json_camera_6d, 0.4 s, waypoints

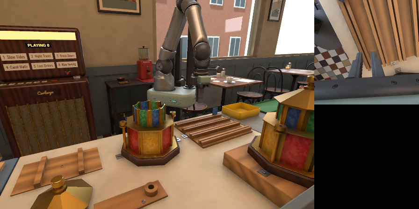R 203 -22 796, 1 95 31, 20 30 -93, 16. Base. Camera 362, -2 -95 -32
{"arm": {"position": [0.203, -0.022, 0.796], "rotation": [0.980, -0.076, 0.184, 0.199, 0.304, -0.932], "gripper": 0.016}, "base": [0.000, 0.000, 0.000]}

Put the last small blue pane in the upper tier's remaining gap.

{"arm": {"position": [0.309, -0.004, 0.879], "rotation": [0.909, -0.145, 0.390, 0.416, 0.279, -0.866], "gripper": 0.016}, "base": [0.000, 0.000, 0.000]}
